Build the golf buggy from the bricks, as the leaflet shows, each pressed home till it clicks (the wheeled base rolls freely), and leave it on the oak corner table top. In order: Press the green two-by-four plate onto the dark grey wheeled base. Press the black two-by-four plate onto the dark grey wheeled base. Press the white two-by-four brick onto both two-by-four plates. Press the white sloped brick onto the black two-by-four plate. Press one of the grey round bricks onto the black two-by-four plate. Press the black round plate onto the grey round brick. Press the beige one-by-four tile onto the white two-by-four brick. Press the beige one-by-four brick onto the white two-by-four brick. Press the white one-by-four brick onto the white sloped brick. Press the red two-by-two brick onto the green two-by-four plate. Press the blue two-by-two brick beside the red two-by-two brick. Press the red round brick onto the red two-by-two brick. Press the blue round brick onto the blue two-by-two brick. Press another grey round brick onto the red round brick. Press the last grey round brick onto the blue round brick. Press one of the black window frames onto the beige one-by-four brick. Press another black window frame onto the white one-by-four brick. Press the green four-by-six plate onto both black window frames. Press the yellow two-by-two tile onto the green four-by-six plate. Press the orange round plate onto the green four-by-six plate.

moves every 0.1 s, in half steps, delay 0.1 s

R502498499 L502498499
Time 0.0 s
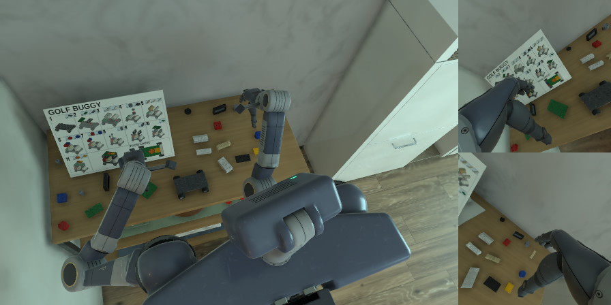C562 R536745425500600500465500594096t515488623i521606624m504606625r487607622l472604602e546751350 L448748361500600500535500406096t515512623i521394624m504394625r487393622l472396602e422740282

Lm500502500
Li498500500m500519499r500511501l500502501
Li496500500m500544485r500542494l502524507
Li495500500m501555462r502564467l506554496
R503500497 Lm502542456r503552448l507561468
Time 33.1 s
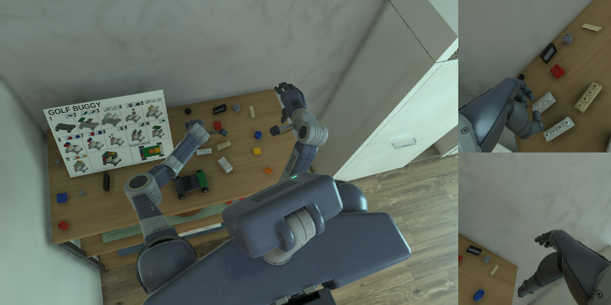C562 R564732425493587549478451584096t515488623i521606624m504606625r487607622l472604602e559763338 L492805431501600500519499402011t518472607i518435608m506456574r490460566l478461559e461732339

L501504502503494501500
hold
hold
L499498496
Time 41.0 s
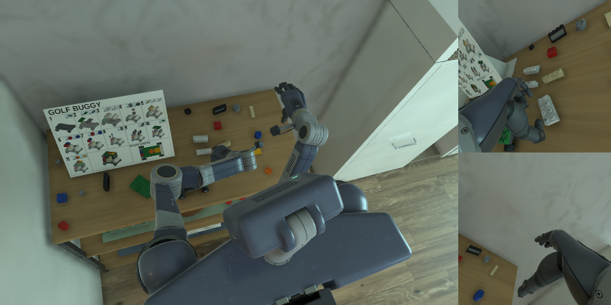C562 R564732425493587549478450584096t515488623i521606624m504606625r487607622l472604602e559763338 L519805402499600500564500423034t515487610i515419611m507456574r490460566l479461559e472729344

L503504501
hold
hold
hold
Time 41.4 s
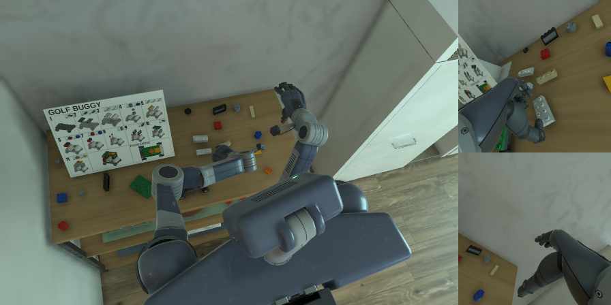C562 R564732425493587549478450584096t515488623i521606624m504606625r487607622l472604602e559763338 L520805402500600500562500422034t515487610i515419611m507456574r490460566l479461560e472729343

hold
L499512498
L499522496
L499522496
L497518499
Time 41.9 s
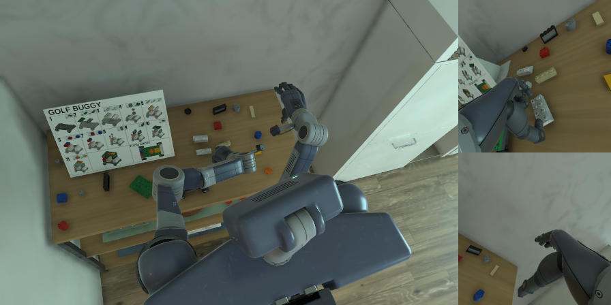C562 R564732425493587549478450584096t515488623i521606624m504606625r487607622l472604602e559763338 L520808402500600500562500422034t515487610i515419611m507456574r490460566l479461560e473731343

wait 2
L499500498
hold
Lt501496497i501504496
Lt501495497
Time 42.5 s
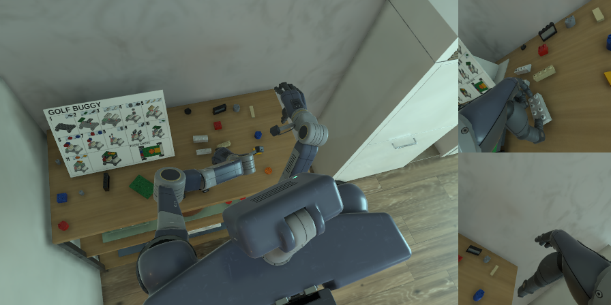C562 R564732425493587549478450584096t515488623i521606624m504606625r487607622l472604602e559763338 L520810402500600500562500422033t515486609i515420610m507456574r490460566l479461560e473732342

Li501504497
Lt500499500i500499500
Lt500499500i500503500m500500499l500500499
Lt500496500i501505499m500500497r500500497l500500497
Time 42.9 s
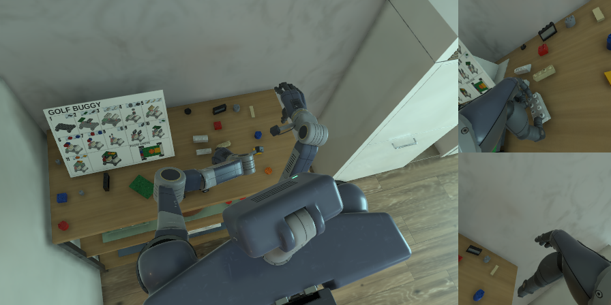C562 R564732425493587549478450584096t515488623i521606624m504606625r487607622l472604602e559763338 L520811402500600500562500422030t516484607i516422608m507456574r490460566l479461560e473732342

Lt501494499i501507498
Lm500500497r500500497
Lm500500497r500500497l501499498
Lt500494499i501506499m500500497l501499498
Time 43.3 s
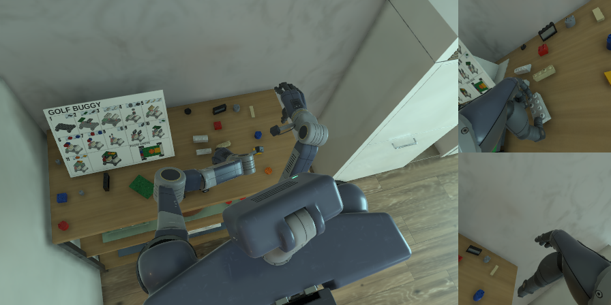C562 R564732425493587549478450584096t515488623i521606624m504606625r487607622l472604602e559763338 L520810402500600500562500422030t516484608i516422608m507456570r490460562l479460556e473732342

Lm500500497r500500497l501499498
Lm500500497r500500497l500500498
L499492496
L499482496m500500497r500499497l500500498
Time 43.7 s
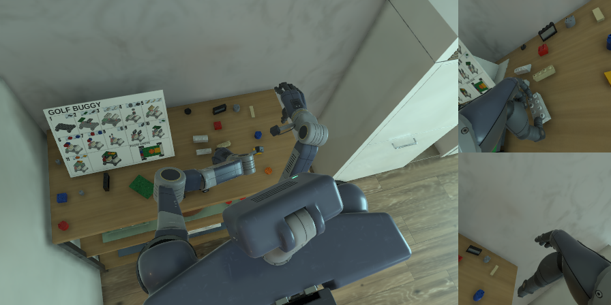C562 R564732425493587549478450584096t515488623i521606624m504606625r487607622l472604602e559763338 L520810402500600500562500422030t516484608i516422608m507456567r490460559l479460554e473732342

L496466495e483482507
L487454488500504500500m500500497l500499498e468476506
L465446471500512500500e431478495
L441444454500518500500m500499498r500499499e400478481
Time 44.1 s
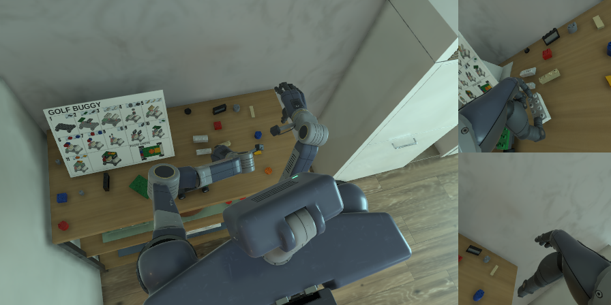C562 R564732425492587549478450584096t515488623i521606624m504606625r487607622l472604602e559763338 L516801399500600501559501419030t516484608i516422608m507456563r490459557l478459552e464727343

L423456440498524501500e385482464
L413474431498526501500e381480448
L415494432500526500500r499498499e390480438
L425508439500524500500e408484435
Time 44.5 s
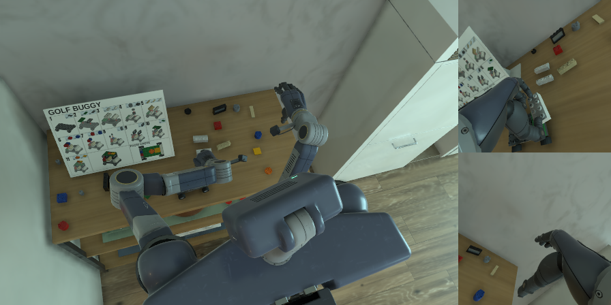C562 R563732425493587549478450584096t515488623i521606624m504606625r487607622l472604602e559763338 L498794386500600501543501410030t516484608i516422608m507455562r490458556l478459551e439723332

L448520456498518501500e437492450
L470524473498512501500e469498469
L486516486
hold
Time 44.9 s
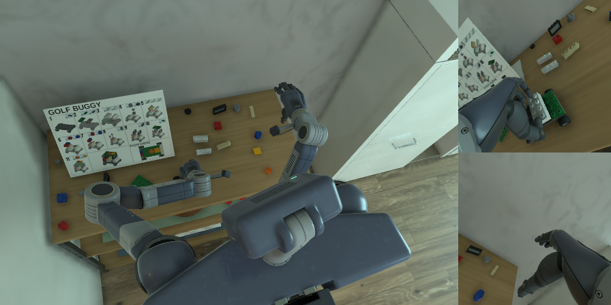C562 R563732425493587549478450584096t515488623i521606624m504606625r487607622l472604602e559763338 L490799379500600500533500406030t516484608i516422608m507455562r490457556l478459551e430722324

hold
hold
L500506500500502500500
L498510501500504500500
L500508500
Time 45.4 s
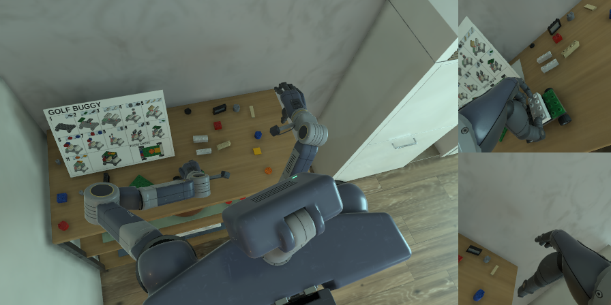C562 R563732425493587549478450584096t515488623i521606624m504606625r487607622l472604602e559763338 L490800379500600500532500405030t516484608i516422608m507455562r490457556l478459551e430722324

L502506499
L501506497502500499500
L499508498
hold
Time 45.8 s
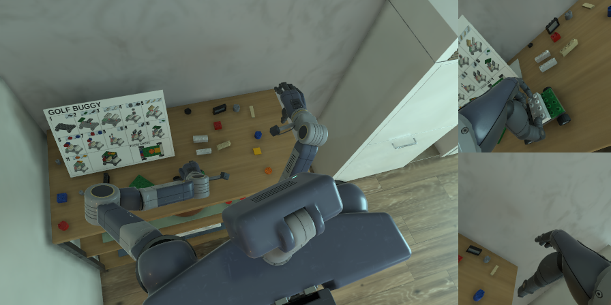C562 R563732425493587549478450584096t515488623i521606624m504606625r487607622l472604602e559763338 L490801379500600500532500405030t516484608i516422608m507455562r490457556l478459551e430723324

L499502498
hold
hold
hold
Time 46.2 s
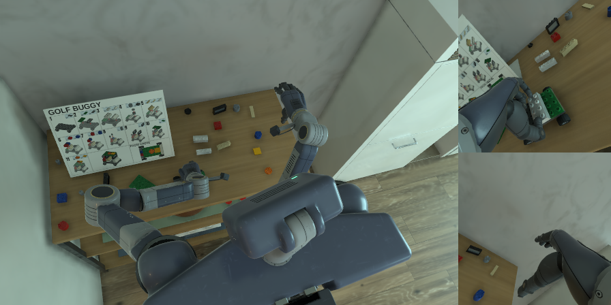C562 R563732425493587549478450584096t515488623i521606624m504606625r487607622l472604602e559763338 L490802379500600501532501405030t516484608i516422608m507455562r490457556l478459551e430724323

hold
L499508498498500501500
L499512498496500500500
L499516498
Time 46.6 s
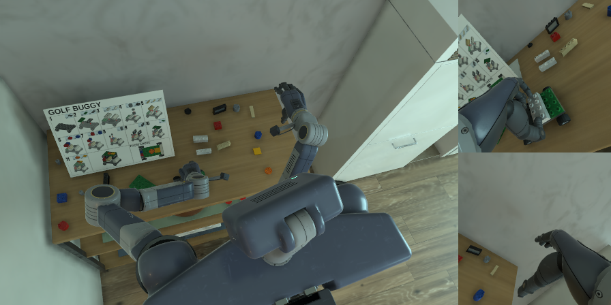C562 R563732425493587549478450584096t515488623i521606624m504606625r487607622l472604602e559763338 L490802379500600500532499405030t516484607i516422608m507455562r490457556l478459551e430724324

L499520498496500500500
L499524498
L497528499
L497528497
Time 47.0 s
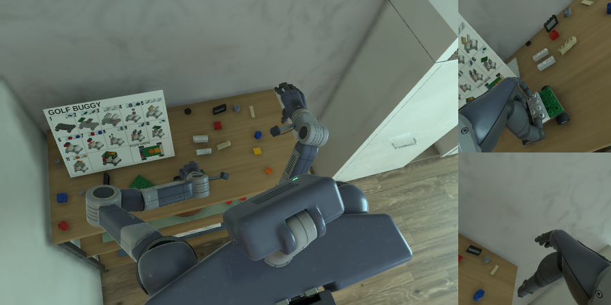C562 R564732424493587549478450584096t515488623i521606624m504606625r487607622l472604602e559763338 L490803379501600499531498405031t516484607i516422607m507455562r490457556l478459551e431724324

L497532497e505508502
hold
L494532496
L494532496501498502500
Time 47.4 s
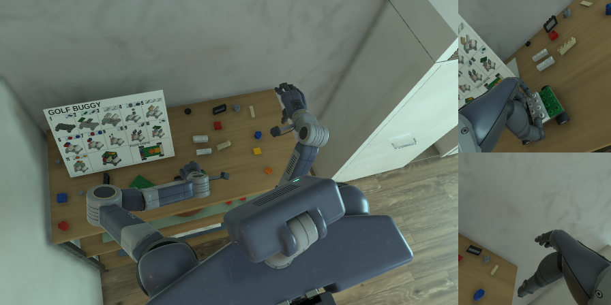C562 R564732424493587549478450584096t515488623i521606624m504606625r487607622l472604602e559763338 L490803379501600498531498405030t516484607i516422607m507455562r490457556l478459551e431724324

L494530496505498502500
L494522496505500502500
L492514497
L495508498
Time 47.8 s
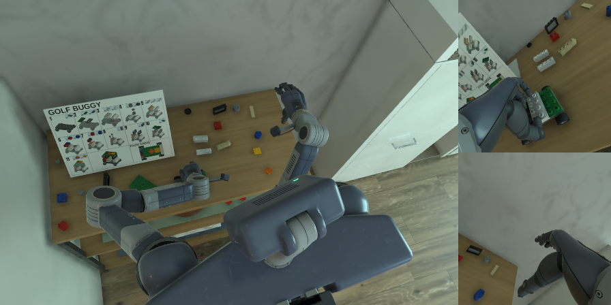C562 R564732424493587549478450584096t515488623i521606624m504606625r487607622l472604602e559763338 L490803379501600501532501405030t515483607i516421608m507455562r490457556l478459551e431725324

L497502499
L497498499
L499498498
L499498498500500500500
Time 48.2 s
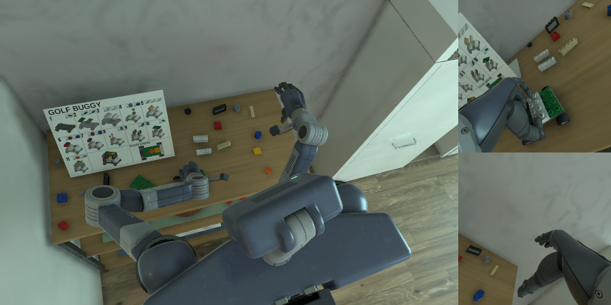C562 R563732425493587549478450584096t515488623i521606624m504606625r487607622l472604602e559763338 L489803379501600501532501405030t516484608i516422608m507455562r490457556l478459551e430724323

hold
hold
L501498497501500502500
hold
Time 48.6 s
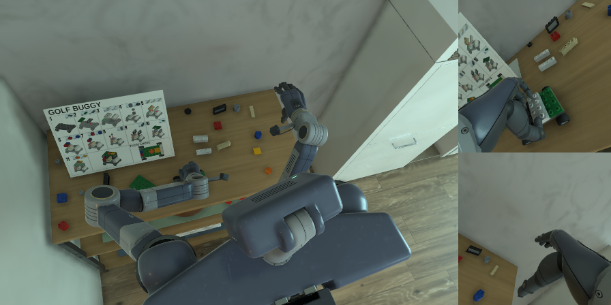C562 R563732425493587549478450584096t515488623i521606624m504606625r487607622l472604602e559763338 L489803379501600501532501405030t515484608i516422608m507455562r490457556l478459551e430724323

hold
Lt500495499i500504499
L500496500t500498500i500501500
L500494500t500501501i500499501
L501492497t500502503i500498504
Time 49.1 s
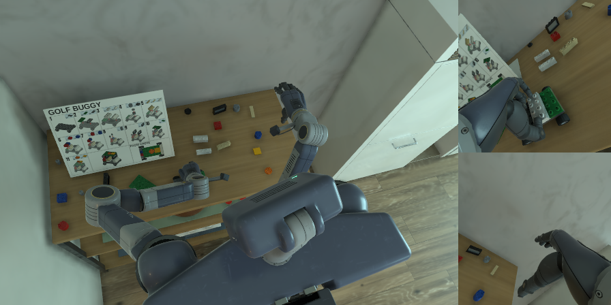C562 R563732425493587549478450584096t515488623i521606624m504606625r487607622l472604602e559763338 L489802379500600501532501405030t515484608i516422609m507455562r490457556l478459551e430724323

L501486497t500503504i500497505
L501480502t500503504m500501504r500501502l500501502e497484508
L500480517500502500500t500503502i500498501m500501506r500502506l500501503
L502484538500504500500r500501505l501503504
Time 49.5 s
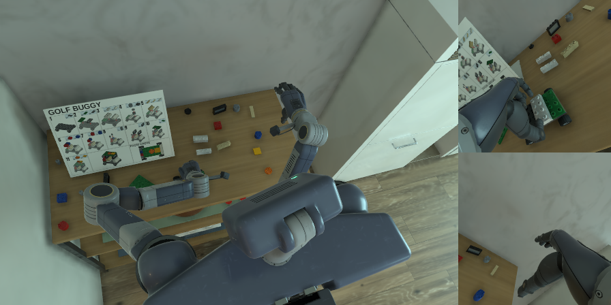C562 R563732425493587549478450584096t515488623i521606624m504606625r487607622l472604602e559763338 L489799381500600501531501405035t515488612i516419614m507456566r490458558l478459553e430722325

L503490563498508501500m500500506r500501503l501501505
L505494584500510500500i499499500m500500506r500500502e527480535
L505496599500512500500r500500502e535480540
L505500606500512500500r500500502l500500502e545488543
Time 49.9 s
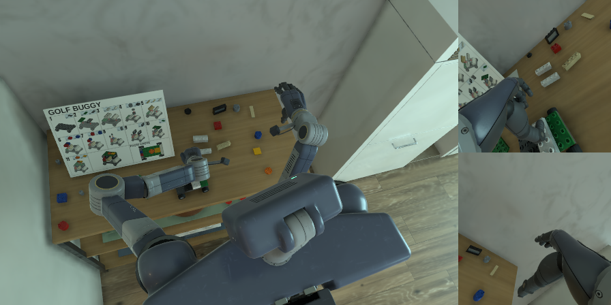C562 R563732425493587549478450584096t515488623i521606624m504606625r487607622l472604602e559763338 L490797399500600500524500403037t515489612i515418613m507456573r490459562l479461557e435718332

L506506607502512499500r500500502e550496540
L505510606502512499500m500500501r500500502e558502539
L504518597502510499500r500500502l501500501e566510536
L503524583502510499500e567518529
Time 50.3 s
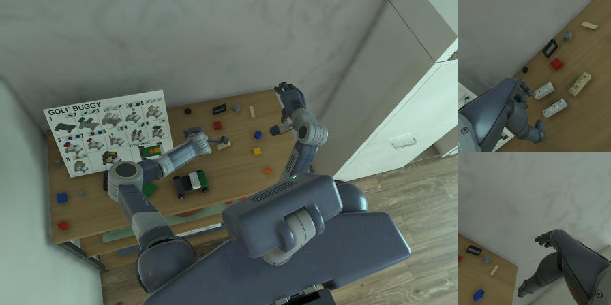C562 R563732425493587549478450584096t515488623i521606624m504606625r487607622l472604602e559763338 L491800422500600499516499401037t515489612i515418613m507456574r490459565l478461559e448718341

L502528555e556522517
L499528530503504501500r500501501e543520511
L500520511
hold
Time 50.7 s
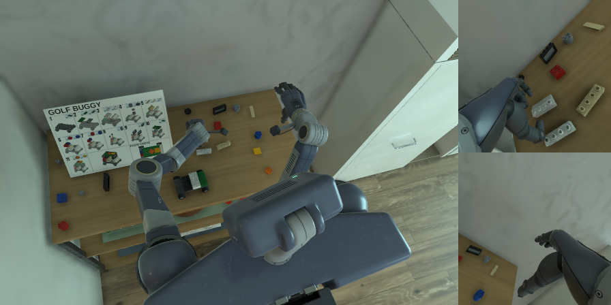C562 R564732425493587549478450584096t515488623i521606624m504606625r487607622l472604602e559763338 L492806431500600500512500401037t515489612i515418613m507456574r490460566l479461560e458721343

hold
hold
L499498498t500496495i501504494
Lt501488494i502512494
Li502512496
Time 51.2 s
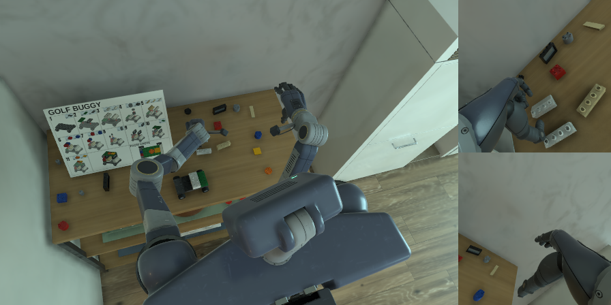C562 R563732425493587549478450584096t515488623i521606624m504606625r487607622l472604602e559763338 L492806431500600500512500401033t516486610i515420610m507456574r490460566l479461560e458721343

Lt501489498i501510499
Lt501491499i501511500
Li501505500
Lt501496500i501505500
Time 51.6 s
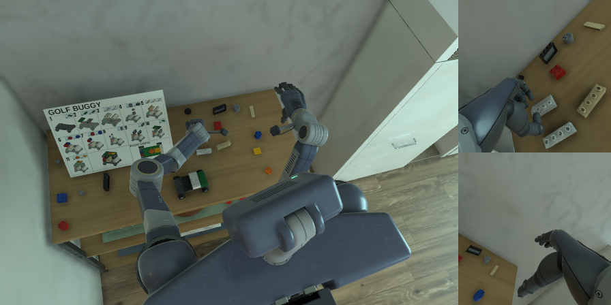C562 R563732425493587549478450584096t515488623i521606624m504606625r487607622l472604602e559763338 L492806431500600500512500401012t517473607i517435608m507456574r490460566l479461560e458721343

Li500501499
Lt500503499i501505498m500500499r500500499l500500499
Lt500501500i500502500m499500500r500499500l500501500
Lt500500499i500501500l500501500
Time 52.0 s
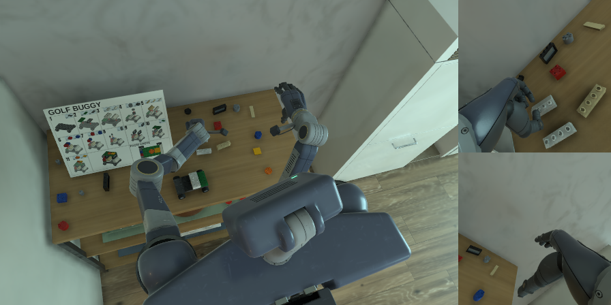C562 R563732425493587549478450584096t515488623i521606624m504606625r487607622l472604602e559763338 L492806431500600500512500401009t517471606i518439607m507456574r490460566l479461559e458721343

Lt501493498i501504498m500500498r500500498l500500499
Lt500498500i500501500m500501500r500501500l500499500
Lt500496499i500504499m500500499r500500499l500499499
L499502498t500500502i499497502m500500502r500500501l500500501
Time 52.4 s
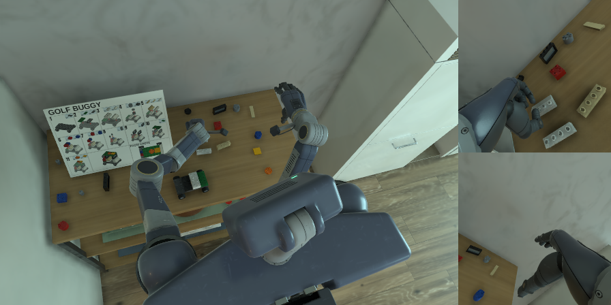C562 R563732425493587549478450584096t515488623i521606624m504606625r487607622l472604602e559763338 L492806431500600500512500401004t518468605i519441607m506457573r490460565l478461559e458721343

L499512498t500500501m500500501
L501522497500498500500r500500501
L501522497
L502516499l501500500
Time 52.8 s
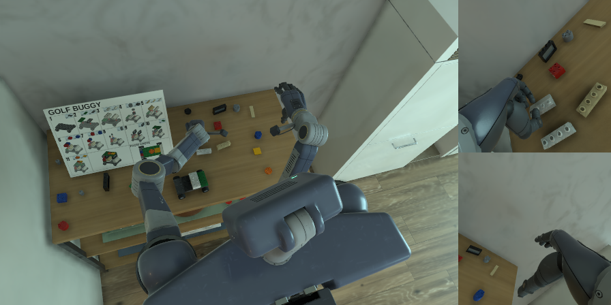C562 R563732425493587549478450584096t515488623i521606624m504606625r487607622l472604602e559763338 L492809432500600500513500401005t518467606i518439608m506457574r490460566l478461560e460724343

L499510498
hold
hold
hold
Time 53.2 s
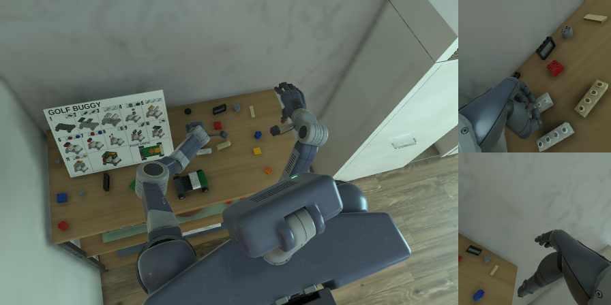C562 R563732425493587549478450584096t515488623i521606624m504606625r487607622l472604602e559763338 L492811432500600500513500401005t518467606i518439608m506457574r490460566l479461560e461725343

hold
L501496497
hold
L500496496
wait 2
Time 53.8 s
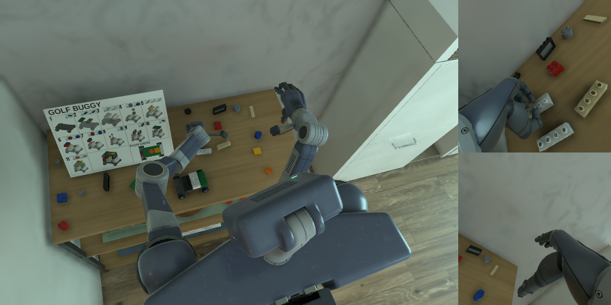C562 R563732425493587549478450584096t515488623i521606624m504606625r487607622l472604602e559763338 L492811432500600500513500401005t518467606i518439608m506457574r490460566l479461560e461724343

hold
Lt500495500i501505500
hold
Li501505500
Li500505500
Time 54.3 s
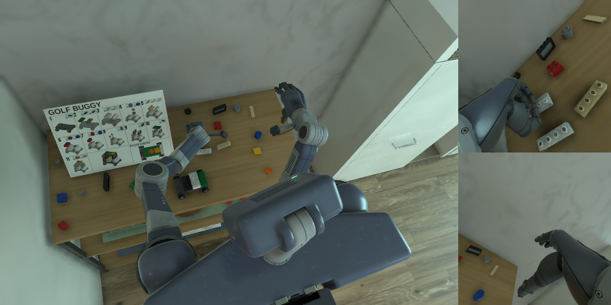C562 R563732425493587549478450584096t515488623i521606624m504606625r487607622l472604602e559763338 L492811432500600500513500401000t518463606i519443608m506457574r490460566l479461560e461724343

Li500505500
Lt500503500i500503500
Lt500500499i500503498m500500499r500500499l500500499
Lt500496498i501505497m500500497r500500497l500500497
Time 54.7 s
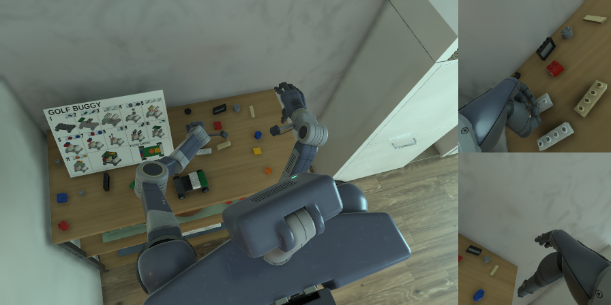C562 R563732425493587549478450584096t515488623i521606624m504606625r487607622l472604602e559763338 L492811432500600500513500401000t518464606i519447608m506457574r490460566l479461559e461724343

Lm500500497l501500497
Lm500500497r500500497
Lm500500497r500500497l501499497
Lm500500497
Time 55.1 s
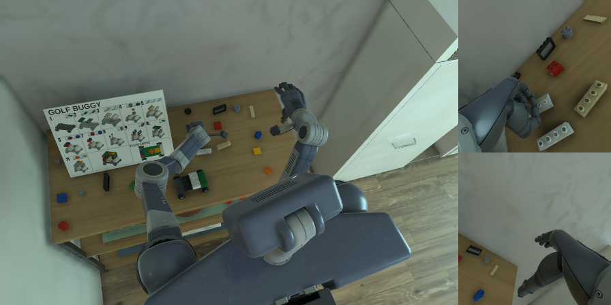C562 R563732425493587549478450584096t515488623i521606624m504606625r487607622l472604602e559763338 L492811432500600500513500401000t517463606i519448608m506457570r490460562l479461556e461724343

Lm500500497r500500497
Lt500498499i500502499m500500499r500500499
Lt500500499i500501500m500500502r500500501l500501501
Lt500502500i500498500
Lt500503500i500497500
Lt500504500i499494500r500500501l500500501
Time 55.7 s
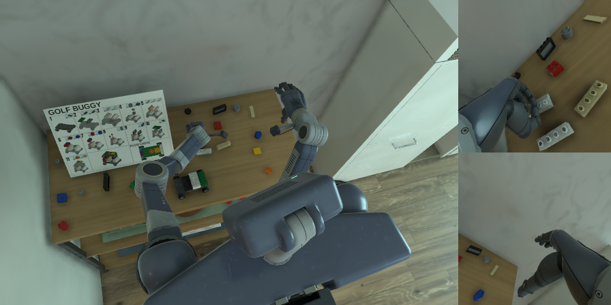C562 R563732425493587549478450584096t515488623i521606624m504606625r487607622l472604602e559763338 L492811432500600500513500401000t517464606i519447608m506457570r490460561l479461555e461724343

Lt500507500i498490500m500500502r500500502l500500502
Lt500504501l500500503
Lt500502500i499494500m500500502r500500502l500500502
Lm500500502r500500502l500500502
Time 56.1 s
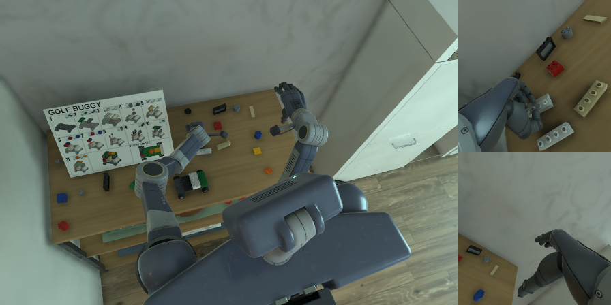C562 R563732425493587549478450584096t515488623i521606624m504606625r487607622l472604602e559763338 L492811432500600500513500401008t517470607i518437608m506457571r490460563l479461558e461724343

Lm500500502r500500502
Lm500500502
Lr500500501
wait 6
L499498496500508500500
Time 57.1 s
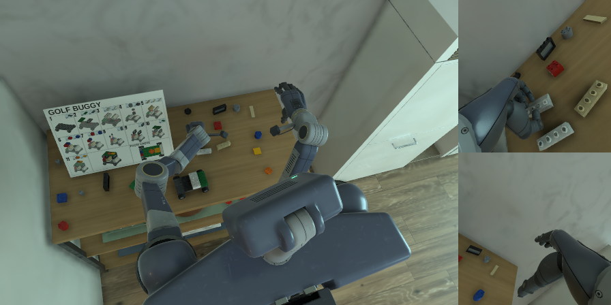C562 R563732425493587549478450584096t515488623i521606624m504606625r487607622l472604602e559763338 L492811432500600500513500401008t517470606i518436608m507457574r490460566l478461559e461724343

L497500497500516500500
hold
hold
hold
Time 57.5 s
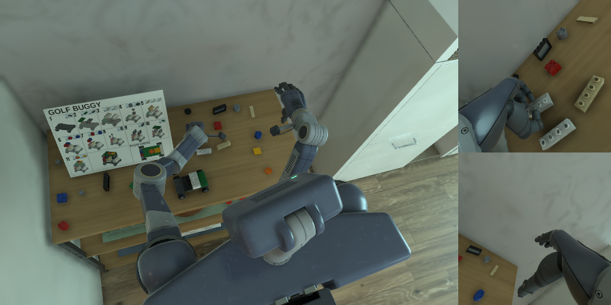C562 R563732425493587549478450584096t515488623i521606624m504606625r487607622l472604602e559763338 L491811432500600500506500400008t517470606i518436608m507457574r490460566l478461559e460725343

Lt500496500i500504500
Lt500495500i500505500
Li500505500
Li500505500
Li501505500
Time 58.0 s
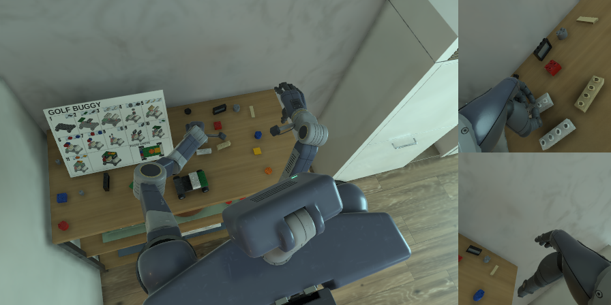C562 R563732425493587549478450584096t515488623i521606624m504606625r487607622l472604602e559763338 L491811432500600500506500400002t517465606i518440608m507457574r490460566l478461559e460725343

Lt500499500i501505500
Lt500502500i500501499
Lt500499499i500503498m500500499r500499499
Lt501496498i501505497m500500497r500500497l501500497
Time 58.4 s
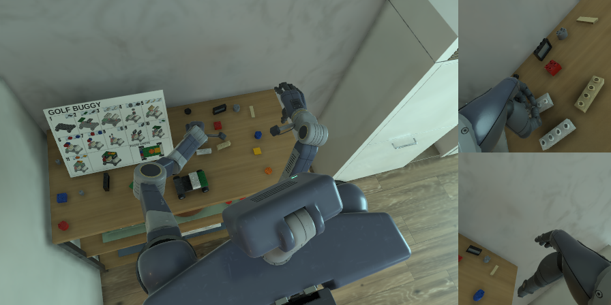C562 R563732425493587549478450584096t515488623i521606624m504606625r487607622l472604602e559763338 L491811432500600500506500400000t517465606i519445607m507457574r490460565l478461559e460725343

Lt500496500i500504500m499500500r500500501l500500501
Lt500496501i500503501
Lt501500500i500500501m500500502r500500502l500500502
Lt501498498i501502498m500499498r500499498l500499498
L499500498500502500500m500500497r500500497l501500497
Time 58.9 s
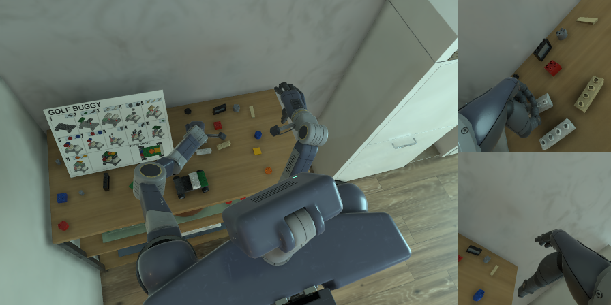C562 R563732425493587549478450584096t515488623i521606624m504606625r487607622l472604602e559763338 L491811432500600500506500400000t517463606i519447608m506457574r490460566l478461560e460725343

L501498497t500497498i500503498m500500497l501500497
Lt500497499i500502499m500500497r500500497l501499498
Lm500500497l500500498
Lr499499498l500499498
